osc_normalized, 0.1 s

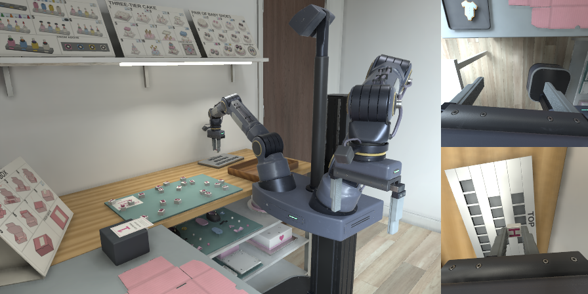R -47 -783 879, 0 0 -100, 21 -98 0, 25. L 421 462 1052, 0 0 -100, 0 -100 0, 110. Base. Camera 966 772 1339, -54 -81 -23, -82 56 -4

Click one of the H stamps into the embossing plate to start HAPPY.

[-0.072, -0.041, -0.025, 0.006, 0.001, 0.024, 1.00, 0.000, 0.000, 0.000, 0.000, 0.000, 0.000, -1.00, 0.000, 0.000, 0.000]
